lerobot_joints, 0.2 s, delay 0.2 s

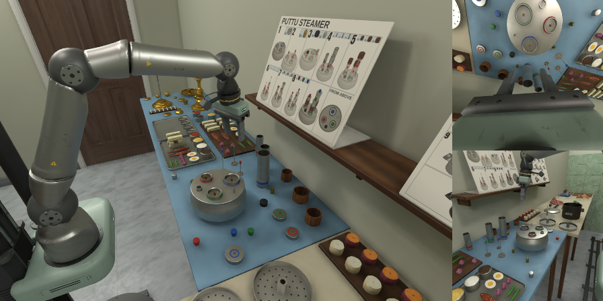R joints -3 20 -4 81 5 72 -24, 594 9 1137, 12 5 -99, -37 93 0, 52. Torso joints 493. Base. Camera 320 -647 1510, 30 80 -52, 93 -37 -4
{"j1.pos": -3.0, "j2.pos": 20.0, "j3.pos": -4.4, "j4.pos": 80.7, "j5.pos": 4.7, "j6.pos": 72.3, "j7.pos": -24.1, "grip.pos": 48, "t1.pos": 493.1, "forward.pos": 0.0, "left.pos": 0.0, "turn_left.pos": 0.0}

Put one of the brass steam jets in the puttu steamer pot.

{"j1.pos": 3.9, "j2.pos": 28.8, "j3.pos": 0.1, "j4.pos": 78.1, "j5.pos": 10.1, "j6.pos": 63.4, "j7.pos": -45.8, "grip.pos": 34, "t1.pos": 493.1, "forward.pos": 0.0, "left.pos": -0.2, "turn_left.pos": 0.0}
